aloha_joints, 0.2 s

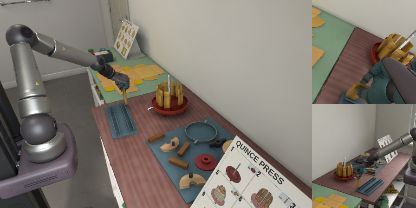R joints -88 41 -50 101 12 20 54, 461 388 121, 3 21 -98, 99 -12 0, 0, tips 15 40 124, 17 58 125, 7 43 69, -10 40 61, -21 40 55. Torso joints 655. Base. Camera 222 -763 736, 30 79 -53, 92 -38 -5
[-1.528, 0.716, -0.878, 1.759, 0.209, 0.351, 0.947, 0.00, 0.015, 0.040, 0.124, 0.017, 0.058, 0.125, 0.007, 0.043, 0.069, -0.010, 0.040, 0.061, -0.021, 0.040, 0.055, 0.655, 0.000, 0.000, 0.000]

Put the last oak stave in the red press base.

[-1.579, 0.642, -0.958, 1.715, 0.166, 0.476, 0.953, 0.00, 0.017, 0.054, 0.119, 0.019, 0.044, 0.120, 0.007, 0.043, 0.066, -0.010, 0.040, 0.058, -0.021, 0.040, 0.053, 0.655, 0.000, 0.000, 0.000]
